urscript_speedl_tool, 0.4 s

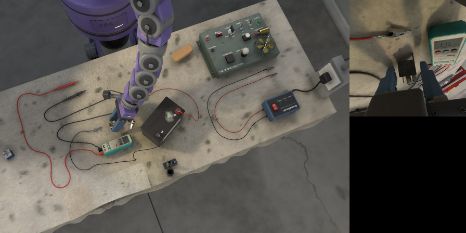R -176 1271 306, -48 76 -44, 24 -37 -90, 43. Camera 1303, 4 97 26, 100 -4 0

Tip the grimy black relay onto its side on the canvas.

speedl(in_tool([-0.001, 0.000, 0.001, 0.00, -0.01, 0.00]), a=5)
rq_move(254)
